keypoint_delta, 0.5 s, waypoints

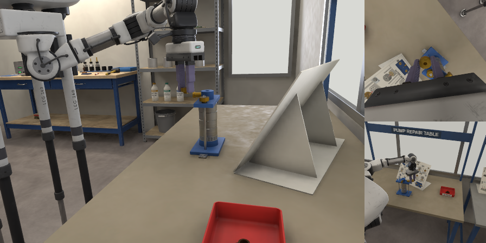R 5 107 744, 0 100 -1, -61 1 79, 28. Base. Camera 322, -1 26 96, 100 5 0

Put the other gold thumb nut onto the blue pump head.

R553483593510500535491499465 B500500500
